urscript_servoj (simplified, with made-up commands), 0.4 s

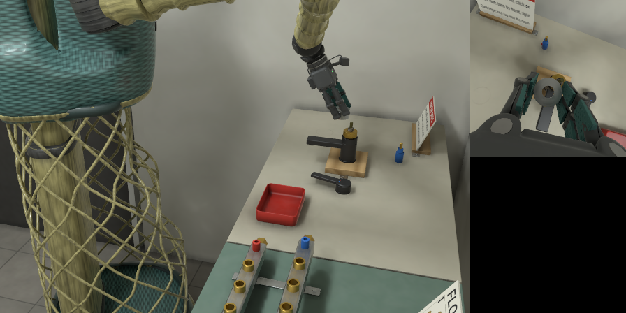R joints 106 29 50 114 59 66 118, 742 -116 178, 46 -19 -87, -38 -93 1, 46. Torso joints 845. Base. Camera 202 -1614 842, 12 87 -47, 99 -14 0
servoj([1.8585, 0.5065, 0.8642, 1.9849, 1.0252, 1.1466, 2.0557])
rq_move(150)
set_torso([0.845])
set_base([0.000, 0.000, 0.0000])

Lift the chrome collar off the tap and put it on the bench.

servoj([1.7447, 0.3841, 0.8656, 1.9769, 0.9158, 1.1588, 2.1642])
rq_move(172)
set_base([0.000, 0.000, -0.0007])
